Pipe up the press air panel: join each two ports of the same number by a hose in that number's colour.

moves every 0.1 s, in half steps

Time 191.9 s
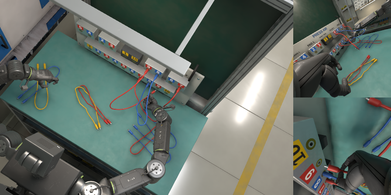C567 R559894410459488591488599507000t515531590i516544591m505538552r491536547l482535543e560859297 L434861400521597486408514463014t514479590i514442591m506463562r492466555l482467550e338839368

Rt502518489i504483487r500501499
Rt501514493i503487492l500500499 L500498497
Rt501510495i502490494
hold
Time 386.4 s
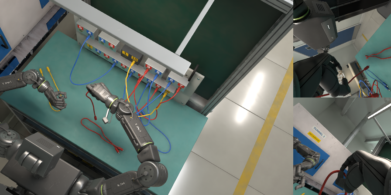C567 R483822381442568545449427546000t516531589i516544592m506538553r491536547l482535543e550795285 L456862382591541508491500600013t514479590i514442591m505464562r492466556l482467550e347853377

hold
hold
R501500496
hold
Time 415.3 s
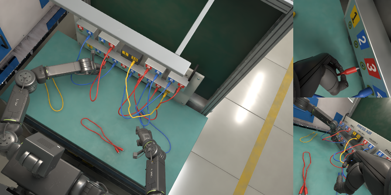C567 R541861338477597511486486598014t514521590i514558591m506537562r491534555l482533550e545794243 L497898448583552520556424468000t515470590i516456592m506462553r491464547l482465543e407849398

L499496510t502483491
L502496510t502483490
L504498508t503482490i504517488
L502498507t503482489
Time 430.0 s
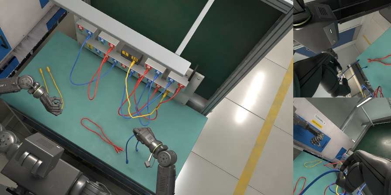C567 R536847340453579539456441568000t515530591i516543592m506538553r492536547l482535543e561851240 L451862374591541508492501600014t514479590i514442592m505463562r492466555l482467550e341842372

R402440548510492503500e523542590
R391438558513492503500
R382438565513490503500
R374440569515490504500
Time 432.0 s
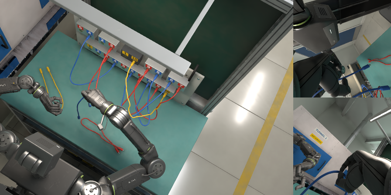C567 R478822373442568545449427546000t515530591i516544592m506538553r492536547l482535543e559854303 L451862374591541507492501600014t514479590i514442592m505463562r492466555l482467550e341842372

R503498497
R504498495
hold
hold
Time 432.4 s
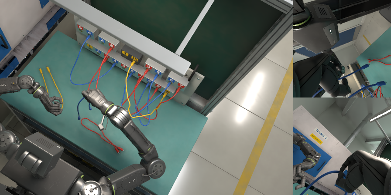C567 R479822373442568545449427546000t515530591i516544592m506538553r492536547l482535543e559854303 L451862374591541507492501600014t514479590i514442592m505463562r492466555l482467550e341842372

hold
hold
hold
hold
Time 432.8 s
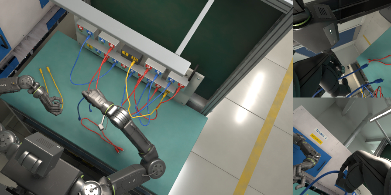C567 R479822373442568545449427546000t515530591i516544592m506538553r492536547l482535543e559854303 L451862374591541507492501600014t514479590i514442592m505463562r492466555l482467550e341842372

hold
hold
hold
hold
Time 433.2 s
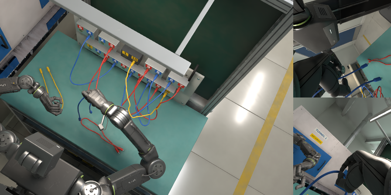C567 R479822373442568545449427546000t515530591i516544592m506538553r492536547l482535543e559854303 L451862374591541507492501600014t514479590i514442592m505463562r492466555l482467550e341842372

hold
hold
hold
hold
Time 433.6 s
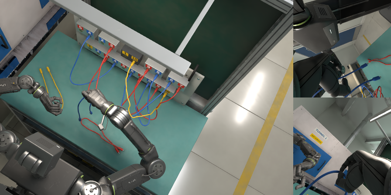C567 R479822373442568545449427546000t515530591i516544592m506538553r492536547l482535543e559854303 L451862374591541507492501600014t514479590i514442592m505463562r492466555l482467550e341842372

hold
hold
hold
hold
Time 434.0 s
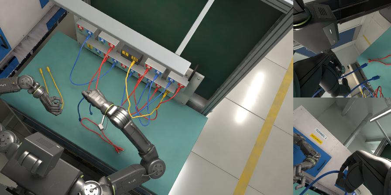C567 R479822373442568545449427546000t515530591i516544592m506538553r492536547l482535543e559854303 L451862374591541507492501600014t514479590i514442592m505463562r492466555l482467550e341842372

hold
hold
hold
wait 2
L517516499507504498500
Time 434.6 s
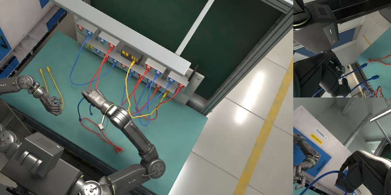C567 R479822373442568545449427546000t515530591i516544592m506538553r492536547l482535543e559854303 L451862374591541507492501600014t514479590i514442592m505463562r492466555l482467550e341842372

L536534501514510496500
L560556503522518492500
L573568507528522492500
L580576507531522492500
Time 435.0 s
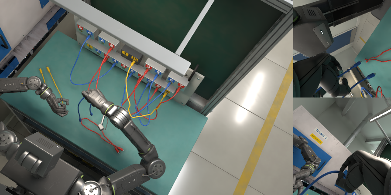C567 R479822373442568545449427546000t515530591i516544592m506538553r492536547l482535543e559854303 L460870375593537503500490600014t514479590i514442592m505463562r492466555l482467550e349844380

L580576507531522492500
L570566504525520492500
L556552502521516494500
L534532500
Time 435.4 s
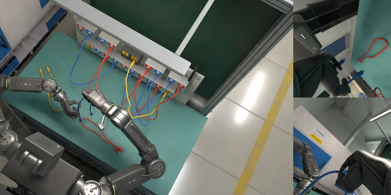C567 R479822373442568545449427546000t515530591i516544592m506538553r492536547l482535543e559854303 L472882376595532497512475596014t514479590i514442592m505463562r492466555l482467550e362849389

hold
hold
hold
hold
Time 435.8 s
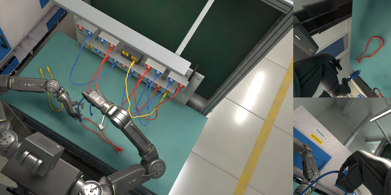C567 R479822373442568545449427546000t515530591i516544592m506538553r492536547l482535543e559854303 L474884376595532496513473595014t514479590i514442592m505463562r492466555l482467550e365850390

L517508496
L532516493498500499500
L545518491
L547512490497500497500
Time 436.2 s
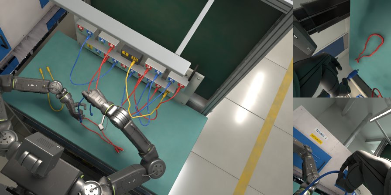C567 R479822373442568545449427546000t515530591i516544592m506538553r492536547l482535543e559854303 L479886375595531496513473595014t514479590i514442592m505463562r492466555l482467550e369851392

L545506491
L539500491
L525498495
hold
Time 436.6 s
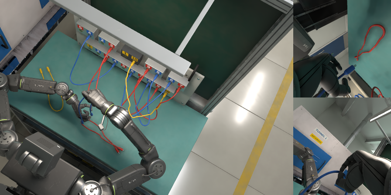C567 R479822373442568545449427546000t515530591i516544592m506538553r492536547l482535543e559854303 L486887374595531496513474596014t514479590i514442592m505463562r492466555l482467550e375853394

hold
hold
hold
Lt500496500i500504500
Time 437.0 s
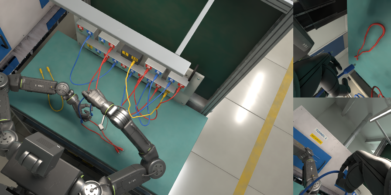C567 R479822373442568545449427546000t515530591i516544592m506538553r492536547l482535543e559854303 L486887374595531496513474596014t514479590i514442592m505463562r492466555l482467550e376853394

Lt501495500i501505500
Li501505500
Lt500497500i500505500
Li500505500
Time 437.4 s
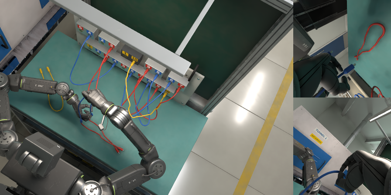C567 R479822373442568545449427546000t515530591i516544592m506538553r492536547l482535543e559854303 L486887374595531496513474596006t515475590i515448592m505463562r492466555l482467550e376853394

Lt500499500i501505500
Lt500498500i501505500
Lt500497500i501505500
Lt500497500i500505500
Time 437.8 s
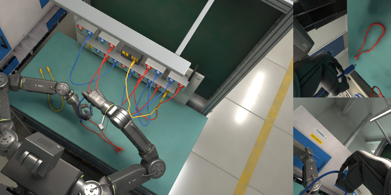C567 R479822373442568545449427546000t515530591i516544592m506538553r492536547l482535543e559854303 L486887374595531496513474596001t515472590i516454592m505463562r492466555l482467550e376853394

Lt500496500i500505499
Lt500496500i501505499
Lt500495499i501505498
Lt500497499i501506497
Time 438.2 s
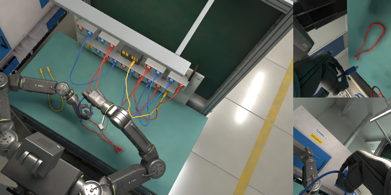C567 R479822373442568545449427546000t515530591i516544592m506538553r492536547l482535543e559854303 L486887374595531496513474596000t515471592i516456593m505463562r492466555l482467550e376853394

Lt501493496i501507495
Lt502484491i503515489m500500497r500500498l500500498
Lt503477484i505520482
Lr500500497l501500498
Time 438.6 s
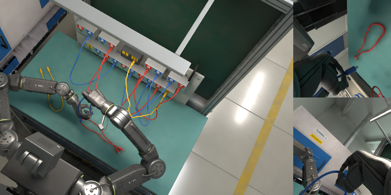C567 R479822373442568545449427546000t515530591i516544592m506538553r492536547l482535543e559854303 L486887374595531496513474596000t515470591i516456592m505463560r492466554l482467548e376853394

Lt502482489i504517487m500500497l501499498
Lt502487493i503513491r500500498
Lt501489494i502511492m500500497r500500498l500500498
Lm500500497r500500498l500500498
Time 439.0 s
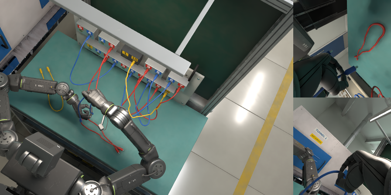C567 R479822373442568545449427546000t515530591i516544592m506538553r492536547l482535543e559854303 L486887374595531496513474596000t515470591i516456592m505463557r492466552l482466546e376853394

Lr500500498
Lm500500498r500500498l500500498
Lm500500498r500500498
R499500502 L496494499508502499500m500499498r500499498l500499499
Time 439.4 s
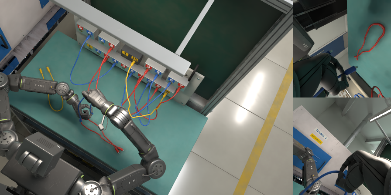C567 R479822373442568545449427546000t515530591i516544592m506538553r492536547l482535543e559854303 L486887374595531496513474596000t515470591i516456592m505463554r492466549l482466544e376853394

R496502507 L489486504521504500500l500499499
R494504516 L479476509540508499500
R491504524 L469464515558510499500r500499499
R487506531 L462456520572512501500
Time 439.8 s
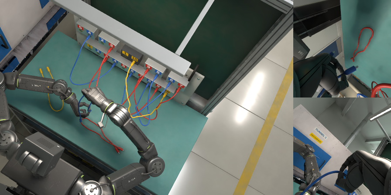C567 R478823377442568545449427546000t515530591i516544592m506538553r492536547l482535543e558855305 L482882376595531499516451586000t515470591i516456592m505462553r492465548l482465543e373847394

R485506537 L457450526578514500500t501488493i502512491
R484508541t501509496i502491494 L457442539581514500500t501485492i502514490r499499499
R487508544t501510495i502489493 L455430559578514500500
R487508544t502512494i503488492 L459420583568512500500m500500501r500499500e466454479
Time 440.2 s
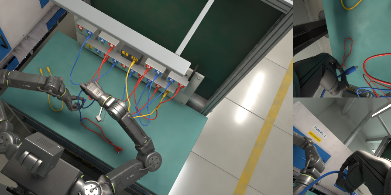C567 R476824384442568545449427546000t515530591i516544593m506538553r492536547l482535543e555855310 L475872385596529505522418553000t515470591i516456592m505462553r491464547l482465543e366837391

R487508544t502513493i503487491 L463416602551508501500t502485491i503515489r500500501l500500501
R484508544t502515491i503486489 L471416615537506500500t502486492i503514490
R485508545t502516490i504484488 L479418624527504499500t502485492i503515490m500501501r500500501
R485510545 L495430627527504499500t502484491i504515489r500500501
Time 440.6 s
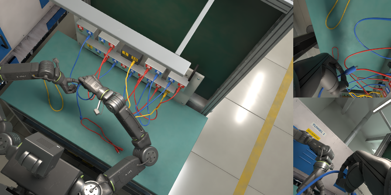C567 R473826392442568545449427546000t515530591i516543592m506538553r492536547l482535543e551856316 L470858405596527508524408532000t515470591i516456592m505463554r492464548l482465544e363832389

R487508544 L515446628534506500500i504516489
R487508544 L538470626543506499500t502483490i504516488m500500501e562482526
R488508542 L557490619550508500500i504517487
R486508541 L568506609551508498500t502482489
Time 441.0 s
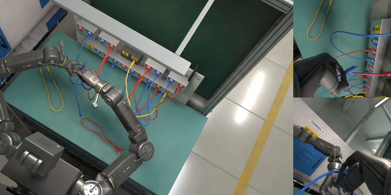C567 R471828400442568545449427546000t515530591i516543592m506538553r492536547l482535543e546856321 L476853426596525510525403507000t515470590i516456592m505463555r492464549l482465544e371829392

R486508541 L570516600545506499500i504518486
R488508539t501514492i503486490 L565520591534504500500t502481488m500500499
R489506535t502515491i504485489 L557524582521502500500i505519485r500500499
R490506528t502516490i504485488 L549524572511500499500t503480487
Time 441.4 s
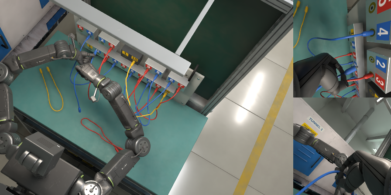C567 R469829408442568545449427546000t515530591i516543593m506538553r492536547l482535543e541856326 L487856443597523511524404488000t515470590i516456592m505463554r492464548l482465544e384830396

R493502520t502514492i503486490 L541522560i505520484
R495502512t501510495i502490493 L531518544t503479486i505520483m500499499
Rt501508496i502492494 L518510523l500500499
Lt503478485i505521482
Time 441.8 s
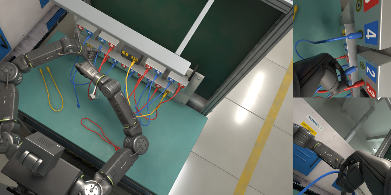C567 R468830410442568545449427546000t515530591i516544593m506538553r492536547l482535543e539856328 L491859450597523512524404487000t515469590i516456592m505462553r492464548l481465543e393832398

L503500497501500498500t503480487i505519484r500499499
Lt502484491i504516489m500500499
Lt501489494i502512492r500499498l500499499
Lr500500499
